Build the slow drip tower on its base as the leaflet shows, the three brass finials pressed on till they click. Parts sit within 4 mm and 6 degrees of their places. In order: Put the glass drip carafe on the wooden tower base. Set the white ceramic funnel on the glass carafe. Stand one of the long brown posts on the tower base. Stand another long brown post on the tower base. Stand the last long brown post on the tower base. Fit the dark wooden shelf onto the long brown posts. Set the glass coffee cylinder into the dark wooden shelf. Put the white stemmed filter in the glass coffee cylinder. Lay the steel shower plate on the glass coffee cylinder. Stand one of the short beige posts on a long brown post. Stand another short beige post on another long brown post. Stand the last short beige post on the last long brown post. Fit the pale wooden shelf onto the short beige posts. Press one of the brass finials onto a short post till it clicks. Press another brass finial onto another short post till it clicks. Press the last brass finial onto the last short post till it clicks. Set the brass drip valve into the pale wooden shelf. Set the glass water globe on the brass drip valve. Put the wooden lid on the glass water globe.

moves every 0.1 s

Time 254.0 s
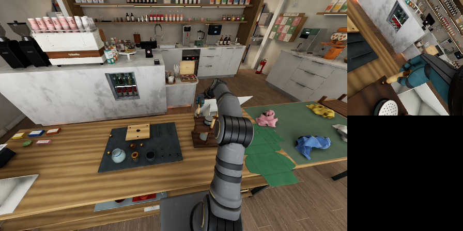C541 R544613405500600500468500595011t513527604i520551605m505551605e540563304 E491541

R500500500
hold
hold
hold
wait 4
R500501500
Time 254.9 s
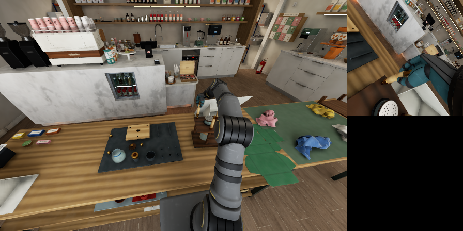C541 R544613405500600500468500595011t513528604i520551605m506551605e540563304 E491541

R501503501
R501505501
R501506502
R501507501
R501507501
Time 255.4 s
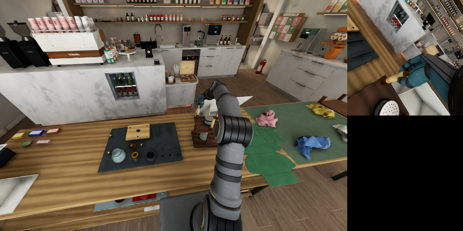C541 R544616405500600500468500595011t513528604i520551605m506551605e540563305 E491541

R501507500
R500507500
R500507500500500499500
R499507499
R499507499501500498500
